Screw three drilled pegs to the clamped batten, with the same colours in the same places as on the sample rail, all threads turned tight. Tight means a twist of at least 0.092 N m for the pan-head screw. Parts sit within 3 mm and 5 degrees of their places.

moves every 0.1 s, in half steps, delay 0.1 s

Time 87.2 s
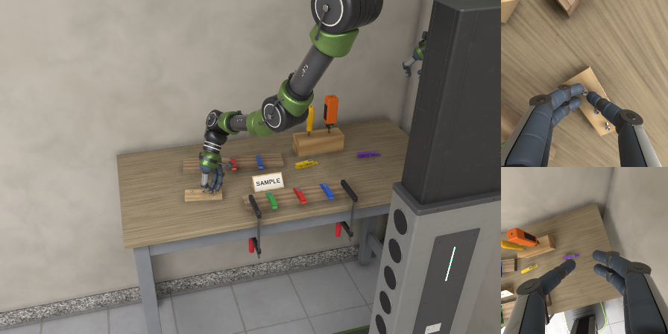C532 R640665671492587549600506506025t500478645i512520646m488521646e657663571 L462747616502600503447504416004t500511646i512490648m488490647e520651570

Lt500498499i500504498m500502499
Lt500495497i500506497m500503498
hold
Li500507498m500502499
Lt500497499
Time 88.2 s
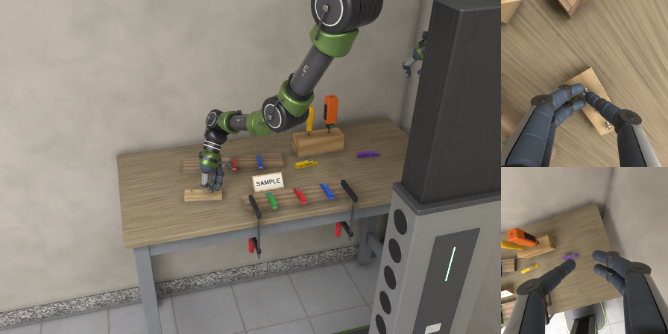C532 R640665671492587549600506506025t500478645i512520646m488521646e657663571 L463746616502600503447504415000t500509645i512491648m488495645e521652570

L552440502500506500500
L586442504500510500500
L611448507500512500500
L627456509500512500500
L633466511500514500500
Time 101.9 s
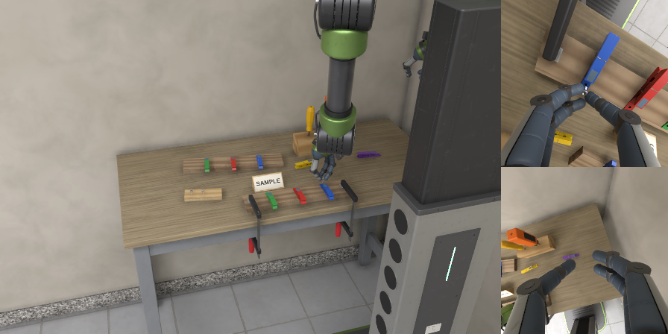C532 R641665671492587549600506506025t500478645i512520646m488521646e657663571 L558741624503600501419503441000t500509645i512490647m488495645e554662552

hold
L499498497
Lt500497499i500507497
hold
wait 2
L499508497
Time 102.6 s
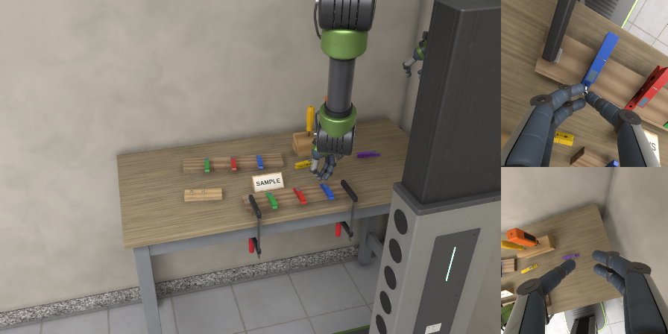C532 R641665671492587549600506506025t500478645i512520646m488521646e657663571 L558741624503600501419503442000t500509645i512491647m488495645e554662552

L499516497
L501518498
L501512498
L501508498
L499506497
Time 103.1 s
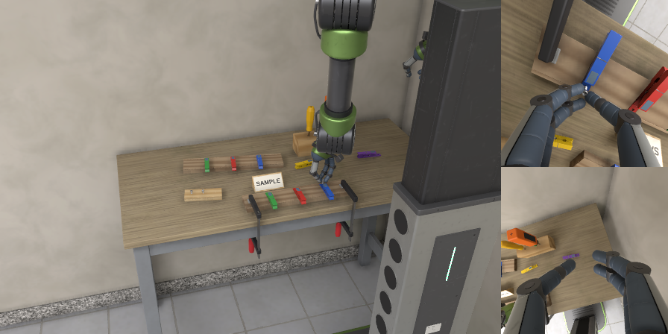C532 R641665671492587549600506506025t500478645i512520646m488521646e657663571 L558743624503600501419503441000t500509645i512491647m488495645e554662553

L499504497
hold
hold
hold
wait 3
L501502498
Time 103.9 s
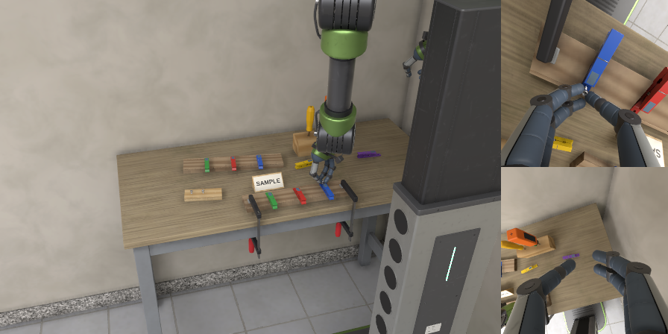C532 R641665671492587549600506506025t500478645i512520646m488521646e657663571 L558744624503600501419503441000t500509645i512491647m488495645e554661553

L503504499
L503504499
L500504500
hold
L497500497
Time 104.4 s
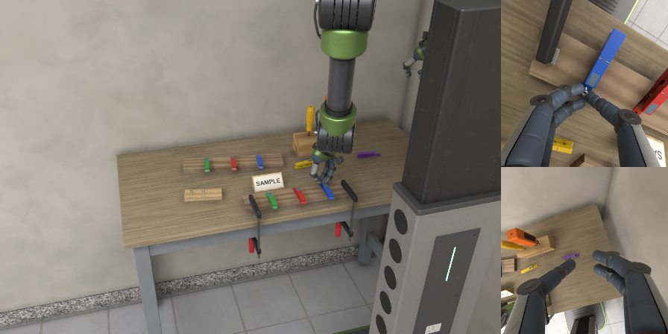C532 R641665671492587549600506506025t500478645i512520646m488521646e657663571 L558745625503600501419503441000t500509645i512491647m488495645e554661554

L497500497
L495500496
hold
L499500497
hold
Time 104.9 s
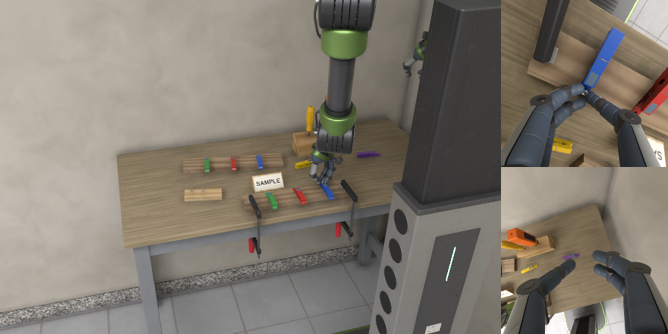C532 R641665671492587549600506506025t500478645i512520646m488521646e657663571 L558745624503600501419503441000t500509645i512491647m488495645e554661554

L501502498
L503500499
L503500499
hold
Lt500498499
L501500498i500505498m500499501
hold
L499500497
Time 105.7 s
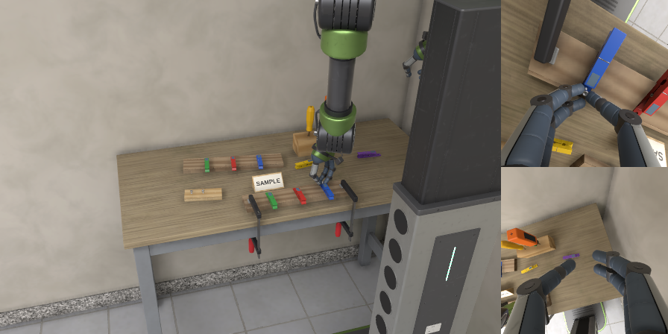C532 R641665671492587549600506506025t500478645i512520646m488521646e657663571 L558746625503600501419503441000t500510645i512491647m488494646e554661554

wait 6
L499496497
L499492497
hold
hold
hold
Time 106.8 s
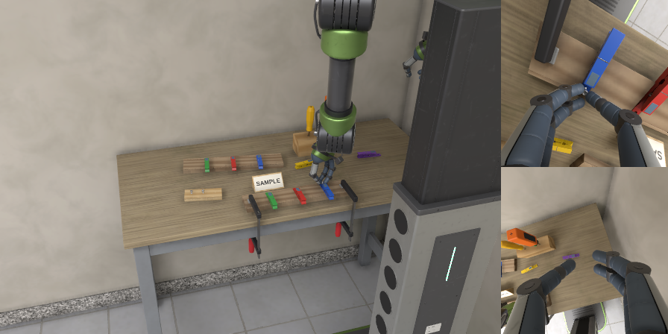C532 R641665671492587549600506506025t500478645i512520646m488521646e657663571 L558745625503600501419503442000t500510645i512491647m488494646e554661554

hold
Lt500497499m500501499
Lt500496499i500506497
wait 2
L501478498t500498499i500503499
L495458496504500500500t500501500i500500501
L470446493517500500500t500502500i500498500m500498500
L440444490531498503500t500510501i500490501m500490501
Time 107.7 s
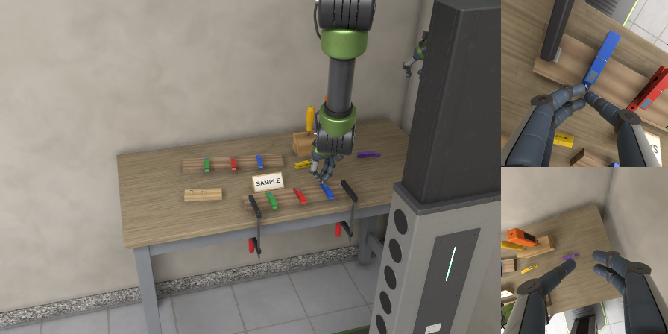C532 R641665671492587549600506506025t500478645i512520646m488521646e657663571 L558741625503600503419504442000t500509645i512492647m488495645e554662552

L406452484544496508500m500488501
L381460481549496512500t500507500i500493500
L368472481549494516500m500494501
L361480483543494522500
L361488484533492525500
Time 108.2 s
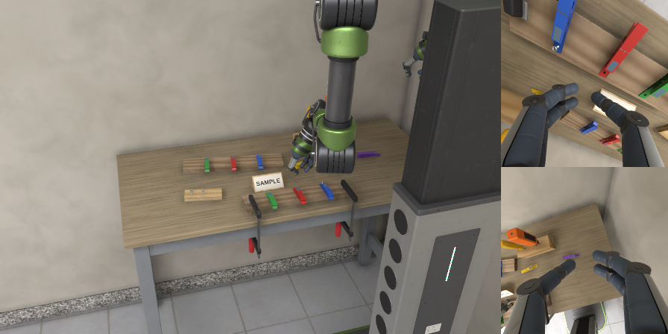C532 R640665671492587549600506506025t500478645i512520646m488521646e657663571 L536732623496594533420517443018t500518645i512483647m488483646e550663531

L360494486524492526500
L360500486514490525500
L360504486504490523500
L359506488494490517500
L357506489486490510500
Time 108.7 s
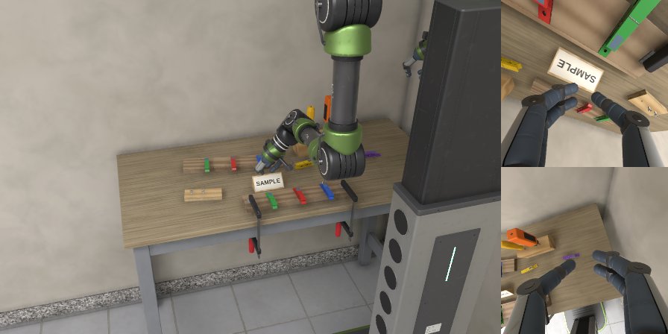C532 R641665671492587549600506506025t500478645i512520646m488521646e657663571 L506732620479587544421511440018t500519645i512482647m488483647e553663524

L357510489478490502500
L354512491472492494500
L354516491467494486500
L355518493463494478500
L366520493462496471500
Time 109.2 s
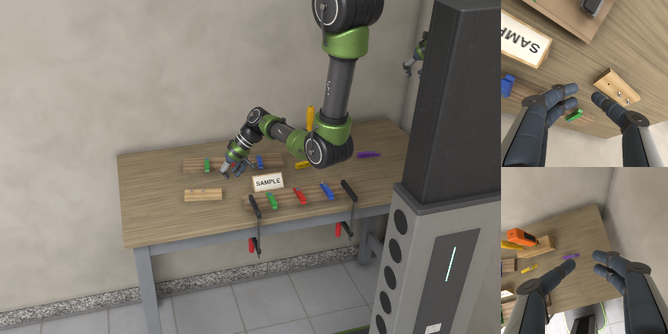C532 R641665671492587549600506506025t500478645i512520646m488521646e657663571 L476734618479594527424502435018t500519645i512482647m488483647e547663540

L379520493465496468500
L402520493471498470500
L426518494476498474500
L455512494485498482500
hold
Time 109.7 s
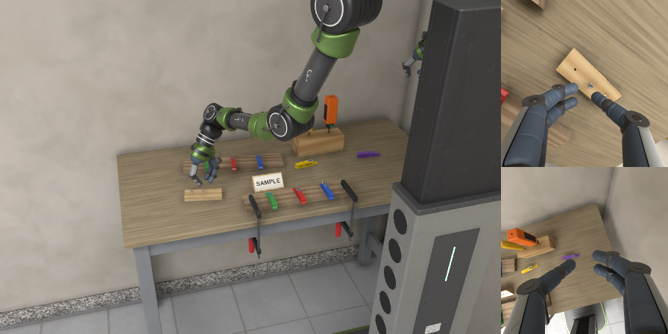C532 R640665671492587549600506506025t500478645i512520646m488521646e657663571 L454740617500600505426503433018t500519645i512482647m488483647e524655564

hold
hold
hold
hold
hold
hold
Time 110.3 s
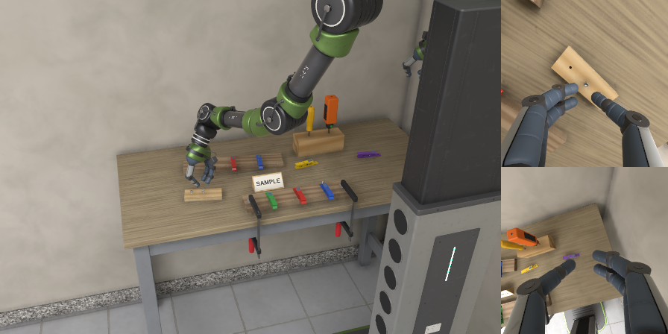C532 R640665671492587549600506506025t500478645i512520646m488521646e657663571 L453740616503600503427504432018t500519645i512482647m488483647e519652568

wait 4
L503498499
L504498500
hold
hold
hold
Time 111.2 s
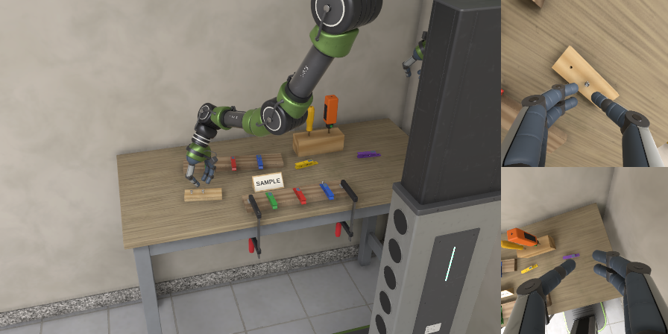C532 R640665671492587549600506506025t500478645i512520646m488521646e657663571 L453740617503600503427504432018t500519645i512482647m488483647e520652568

L501512496
L500526494498500499500
L500532494
L500526496
L501522496
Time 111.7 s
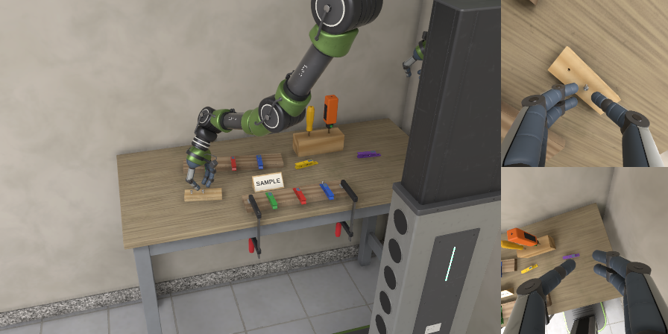C532 R640665671492587549600506506025t500478645i512520646m488521646e657663571 L453744616503600502427504432018t500519645i512482647m488483647e518651569

L501518498
hold
hold
hold
hold
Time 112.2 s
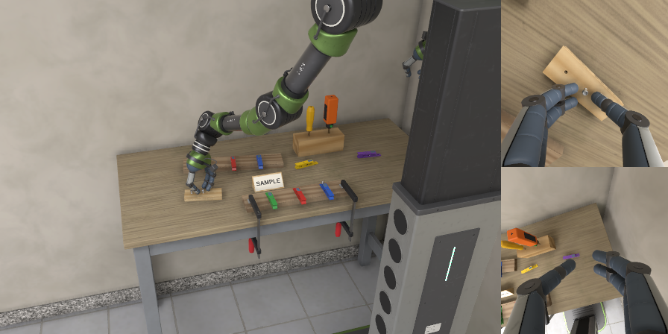C532 R640665671492587549600506506025t500478645i512520646m488521646e657663571 L453747616503600502427504432018t500519645i512482647m488483647e516649571

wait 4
L500500500
hold
hold
hold
L499500497
hold
hold
hold
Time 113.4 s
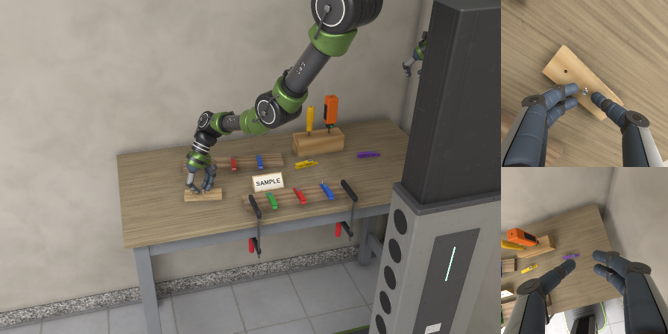C532 R640665671492587549600506506025t500478645i512520646m488521646e657663571 L453747616503600502427504432018t500518645i512482647m488483647e516649572

Lt500501501
hold
Lt500497501i500505500m500504500
Lt500496500i500506500m500505500
Lt500495500m500505500
Lt500494500i500506500m500505500
Lt500495500i500506500m500505500
Lt500495500i500506500m500505500
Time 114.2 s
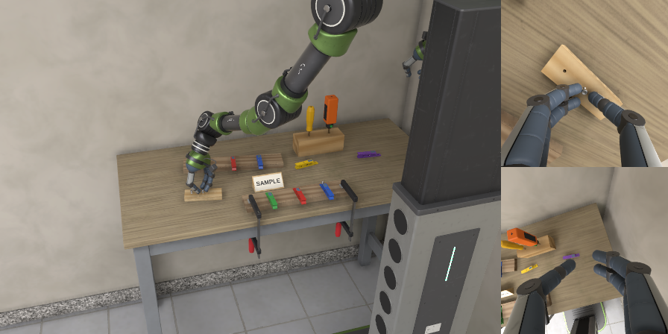C532 R640665671492587549600506506025t500478645i512520646m488521646e657663571 L452747616503600502427504432008t500513646i512488647m488488647e516649572

Lt500495500i500501499m500505500
Lt500499500m500505500
Lt500497498i500505498m500501499
Lt500496497i500508497m500502498
Lt500496498i500508498
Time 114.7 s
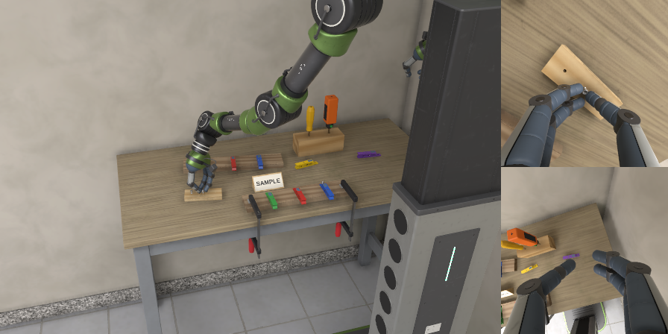C532 R640665671492587549600506506025t500478645i512520646m488521646e657663571 L452747616503600502427504432001t500510646i512490647m488494647e516649572

Lt500496499
hold
hold
Lt500497499i500506498
Lt500498499i500505498m500499501
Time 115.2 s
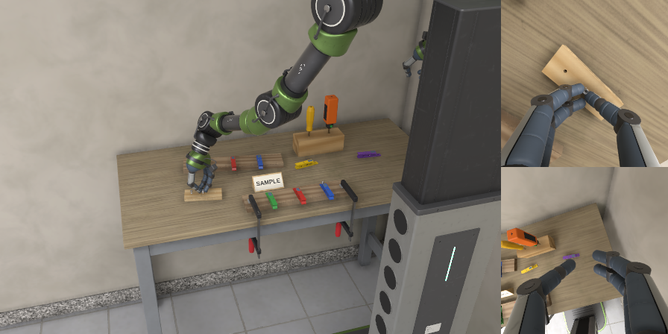C532 R640665671492587549600506506025t500478645i512520646m488521646e657663571 L453747616503600502427504432000t500509645i512491647m488495645e516649572

hold
Lt500499499i500503499
Lt500499500i500500501m500501499
Lt500501500i500498500m500499499
Lt500503500i500497500m500498499
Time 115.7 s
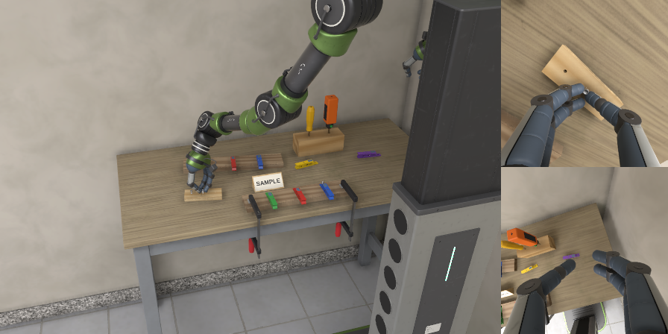C532 R640665671492587549600506506025t500478645i512520646m488521646e657663571 L453747616503600502427504432000t500509645i512491647m488494646e516649572

Lt500504500i500495500m500495500
Lt500509500i500491500m500491501
Lt500510500i500491499m500491501
Lt500510500i500492499m500493501
Lt500507501i500497500m500495501
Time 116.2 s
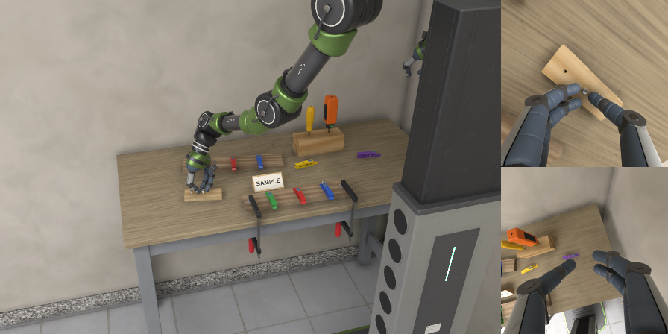C532 R640665671492587549600506506025t500478645i512520646m488521646e657663571 L453747616503600502427504432013t500516645i512484647m488487645e516649572

Lt500505501i500501500
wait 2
Lt500502501
Lt500501501
hold
L501500496t500500501
Lt500500501
Lt500500501
L503500497500500500500t500500501
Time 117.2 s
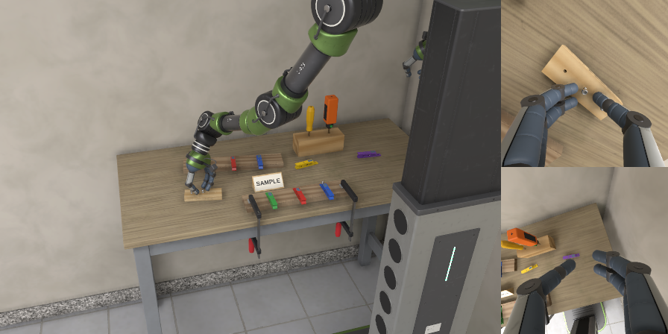C532 R640665671492587549600506506025t500478645i512520646m488521646e657663571 L452747616503600502427503432020t500520646i512482647m488483646e516649572

Lt500500501
Lt500499500
Lt500499500
hold
L503504497t500499500
hold
hold
Lt500499500
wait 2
Lt500494499i500505500m500504500
hold
Lt500494500i500505500m500504500
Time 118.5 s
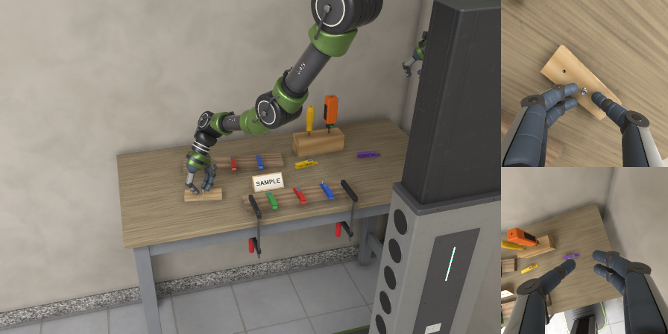C532 R640665671492587549600506506025t500478645i512520646m488521646e657663571 L452747616502600502427503432018t500519646i512483647m488483646e516649572

L503502499t500495500i500505500m500504500
Lt500496500i500505500m500504500
Lt500495500i500505500m500504500
Lt500495500i500505500m500505500
Lt500498500i500500499m500505500
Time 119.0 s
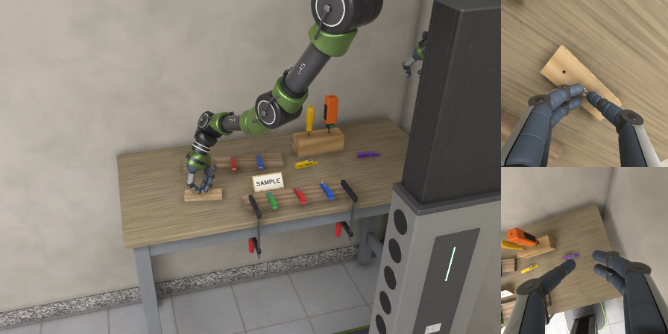C532 R640665671492587549600506506025t500478645i512520646m488521646e657663571 L452747616502600502427503432004t500511645i512490647m488489646e516649572

Lt500501500i500500499m500505500
Lt500498500i500503499m500500499
Lt500495498i500507498m500501499
Lm500501499
Lt500495498
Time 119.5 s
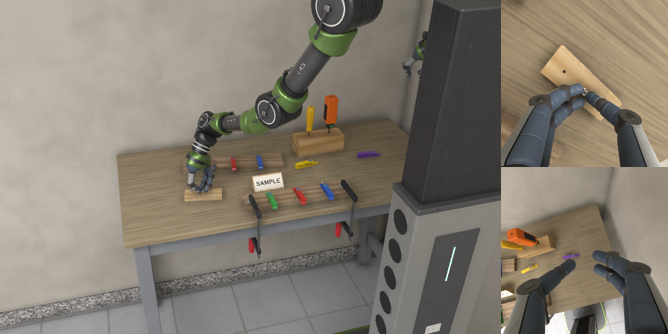C532 R640665671492587549600506506025t500478645i512520646m488521646e657663571 L452747616503600502427503432001t500510645i512490647m488494646e516649572

hold
hold
L503484499
L505466498
L522448499
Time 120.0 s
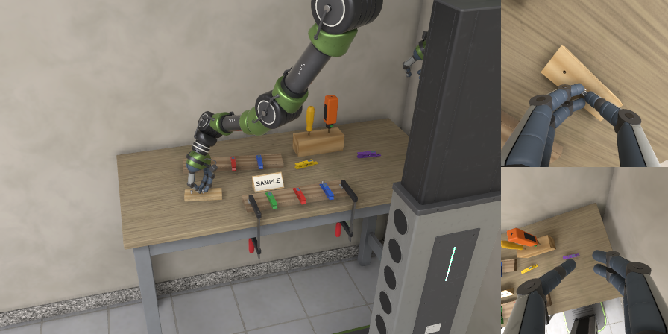C532 R640665671492587549600506506025t500478645i512520646m488521646e657663571 L453747616503600502427503432000t500509645i512490647m488495645e516649571

L545440500500502500500
L577442501500504500500
L600446501500504500500
L619454502500504500500
L628462501500506500500
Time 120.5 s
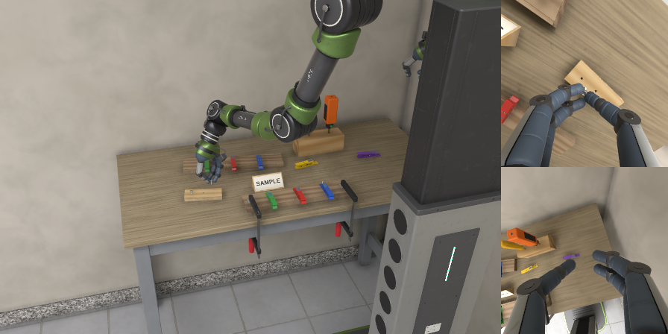C532 R640665671492587549600506506025t500478645i512520646m488521646e657663571 L463736616502600502426503433000t500508645i512490647m488495645e528657562

L634472501500506500500
L634480501500506500500
L636486502501506498500
L636492502501506498500
L636500502501506498500
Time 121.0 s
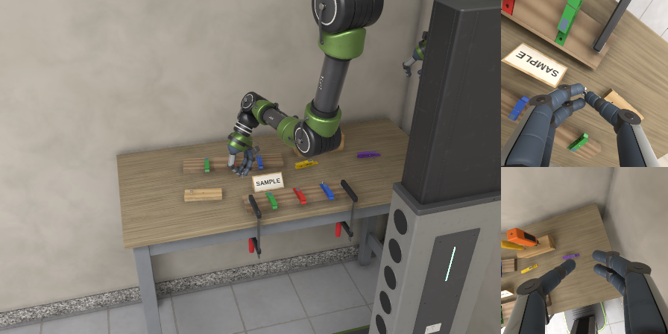C532 R640665671492587549600506506025t500478645i512520646m488521646e657663571 L490730617502600502423502436000t500508645i512490647m488495645e542662551

L634506501501506498500
L633514503501506498500
L632522502501506498500
L621536500501506498500
L606546501
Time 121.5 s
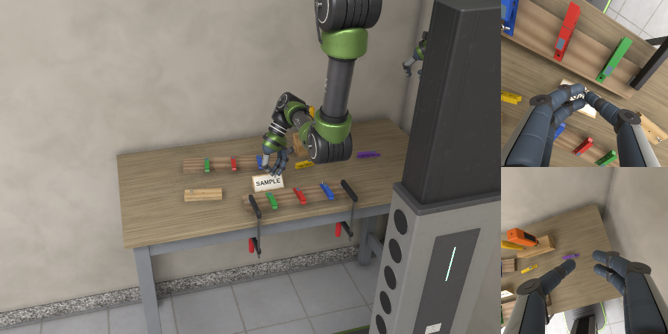C532 R640665671492587549600506506025t500478645i512520646m488521646e657663571 L519732618502600502420503440000t500508645i512490647m488495645e549663543

L575550500
L543544499
L518528498
L507514498
L501504498500502500500
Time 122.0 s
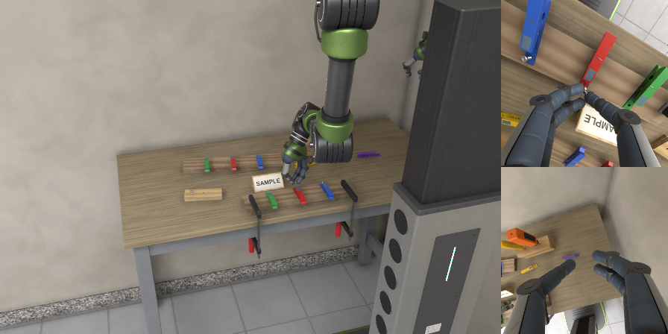C532 R641665671492587549600506506025t500478645i512520646m488521646e657663571 L534741618502600502419503441000t500508645i512490647m488495645e550663543

hold
hold
hold
L500500500
hold
hold
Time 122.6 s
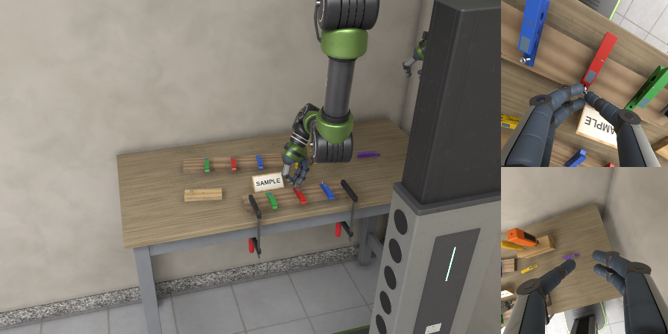C532 R641665671492587549600506506025t500478645i512520646m488521646e657663571 L534741618502600502419503442000t500508645i512490647m488495645e550663544

hold
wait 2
Lt500497499i500507497
L499500497
hold
hold
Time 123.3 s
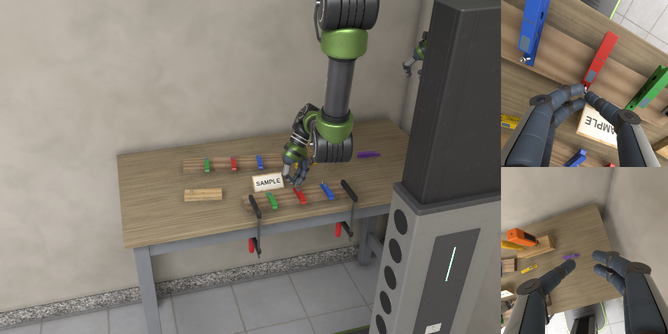C532 R641665671492587549600506506025t500478645i512520646m488521646e657663571 L534742618502600502419503442000t500509645i512490647m488495645e550663544

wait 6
L503504499501498498500
L504508500
L503508499
hold
hold
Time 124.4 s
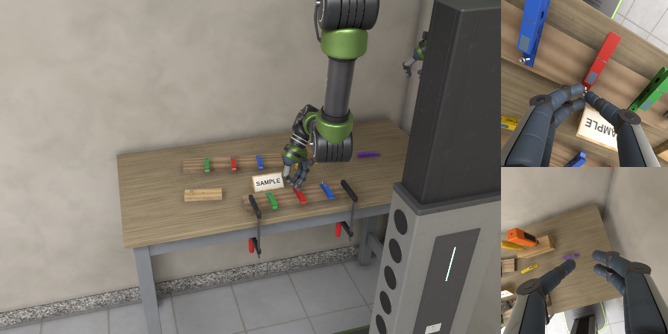C532 R641665671492587549600506506025t500478645i512520646m488521646e657663571 L534743618503600502419504441000t500509645i512490647m488495645e550663544

L501500498
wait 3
L499500497
L500504496
L500506496
L501506496
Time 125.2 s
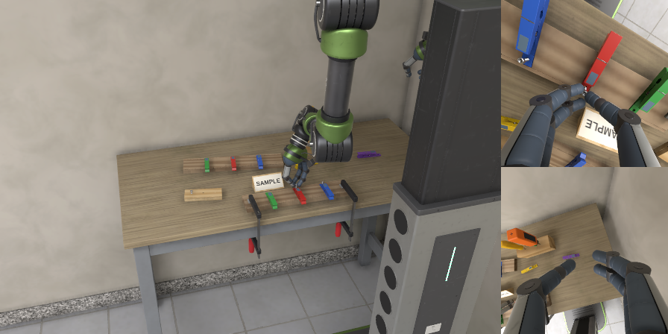C532 R641665671492587549600506506025t500478645i512520646m488521646e657663571 L534743618503600502419504441000t500509645i512490647m488495645e550663544

L501504498
hold
hold
hold
hold
